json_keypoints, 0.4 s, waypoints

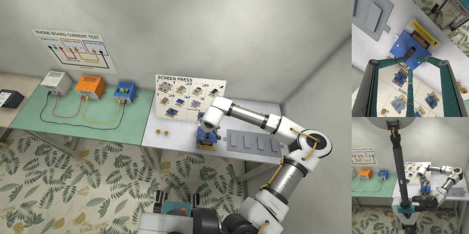R 527 -138 85, 25 -5 -97, -10 99 -8, 36, tips 0 -24 199, 21 12 200, -21 12 199. Base. Camera 83 -2 996, 50 5 -87, 10 -100 0
{"arm": {"points": [496.6, -131.4, 200.8, 530.0, -165.3, 87.1, 524.2, -110.1, 82.6], "thumb": [0.0, -24.4, 199.2], "index": [21.2, 12.2, 199.6], "middle": [-20.8, 11.9, 199.0]}, "base": [0.0, 0.0, 0.000]}

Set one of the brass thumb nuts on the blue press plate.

{"arm": {"points": [504.6, -50.4, 203.4, 547.5, -71.0, 89.7, 503.6, -37.6, 80.8], "thumb": [0.0, -24.5, 199.2], "index": [21.4, 12.2, 199.5], "middle": [-20.9, 11.9, 199.0]}, "base": [-0.1, -0.1, 0.000]}
